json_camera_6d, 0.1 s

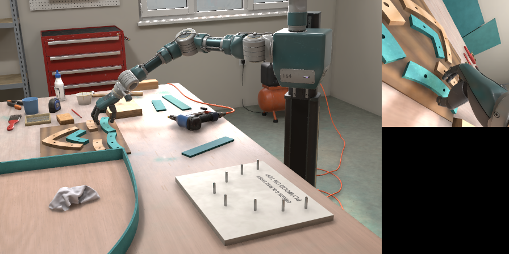R -389 -28 2114, -11 82 57, -95 8 -30, 47, tips 15 16 124, 24 78 126, 6 78 125, -10 41 66, -22 39 59. Base. Camera 684, -4 -95 -32
{"arm": {"position": [-0.389, -0.028, 2.114], "rotation": [0.288, 0.573, -0.767, -0.952, 0.082, -0.296], "gripper": 0.047, "thumb": [0.015, 0.016, 0.124], "index": [0.024, 0.078, 0.126], "middle": [0.006, 0.078, 0.125], "ring": [-0.010, 0.041, 0.066], "little": [-0.022, 0.039, 0.059]}, "base": [0.000, 0.000, 0.000]}

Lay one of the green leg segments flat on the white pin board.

{"arm": {"position": [-0.390, -0.013, 2.120], "rotation": [0.294, 0.579, -0.761, -0.948, 0.077, -0.307], "gripper": 0.048, "thumb": [0.015, 0.015, 0.124], "index": [0.024, 0.078, 0.126], "middle": [0.006, 0.079, 0.125], "ring": [-0.010, 0.041, 0.066], "little": [-0.021, 0.039, 0.059]}, "base": [0.000, 0.000, 0.000]}
